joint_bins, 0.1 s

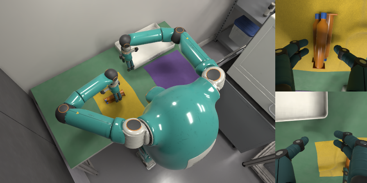R joints 91 32 -73 82 87 -88 -111, 490 -23 83, 0 -1 -100, -100 2 0, 57, tips 0 -37 145, 12 36 147, -12 36 147. L joints 78 59 -73 123 -97 84 78, 363 151 46, -1 0 -100, 100 -3 -1, 57, tips 0 38 145, 12 -36 147, -12 -36 147. Torso joints 481. Base. Camera -161 372 1201, 36 -27 -89, -57 -82 2

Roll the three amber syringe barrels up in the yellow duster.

129 125 128 126 128 128 128 116 128 128 128 128 128 128 128 128 128 130 131 131 124 133 130 122 116 128 128 128 128 128 128 128 128 128 128 128 128 128
